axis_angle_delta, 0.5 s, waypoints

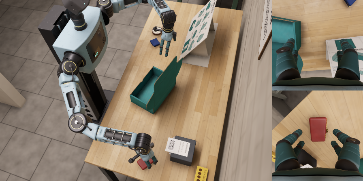R 528 -451 863, 0 0 -100, -83 56 1, 78, tips 19 -47 131, 19 47 131, -19 47 131, -19 -47 131. L 463 203 990, 0 -1 -100, 13 99 -1, 112, tips 19 66 131, 19 -66 131, -19 -66 131, -19 66 131. Base. Camera 729 -797 2119, -26 48 -84, 94 33 -10

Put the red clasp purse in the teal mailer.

right position: -0.1 0.2 -5.0; rotation: -0.49 -0.04 0.87 0.4; gripper: 6.7; thumb: 0.0 0.4 0.1; index: 0.0 -0.3 0.0; middle: 0.0 -0.3 0.0; ring: 0.0 0.4 -0.1
left position: 0.0 0.0 0.0; index: 0.0 0.1 0.0; middle: 0.0 0.0 0.0; ring: 0.0 0.0 0.0
base: 0.0 0.0 0.0
